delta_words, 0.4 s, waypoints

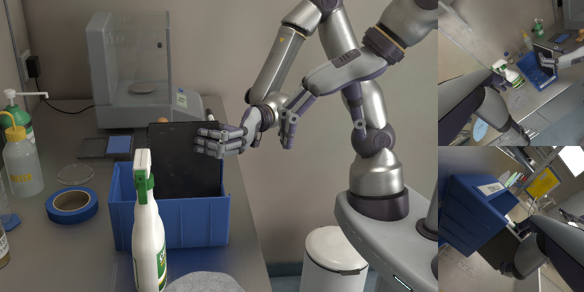R -37 466 878, -98 -10 -18, 17 3 -98, 48, tips 16 19 137, 25 83 138, 5 84 138, -15 84 134. L 174 345 671, 0 100 0, 100 0 5, 106, tips 17 12 136, 28 -115 137, 6 -116 138, -18 -116 134. Camera 643, 1 48 87, 100 -1 0

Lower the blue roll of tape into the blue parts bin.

R right 19 up 63 away 12 tipaway 4 ccw 1 tipleft 4 open 1t500500500i500500500m500500500r500500500 L right 0
